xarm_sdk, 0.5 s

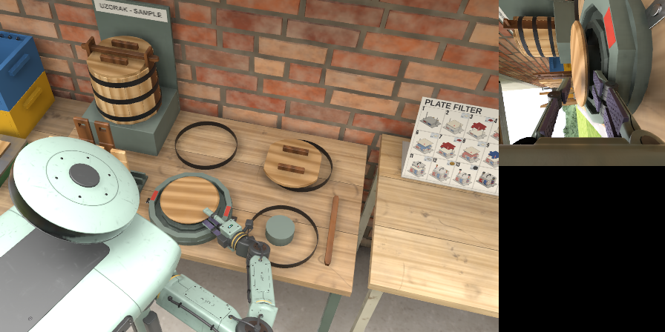R 562 36 64, 22 95 -21, -5 -20 -98, 38. Base. Camera -174 -586 1423, 56 36 -75, 57 -82 3
arm.set_servo_cartesian([562.4, 35.8, 63.9, -101.9, 0.3, -13.3])
arm.set_gripper_position(268)
base.move(0.0, 0.0, 0.0)

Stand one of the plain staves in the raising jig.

arm.set_servo_cartesian([554.4, 0.3, 88.8, -101.5, 0.1, -12.8])
arm.set_gripper_position(226)
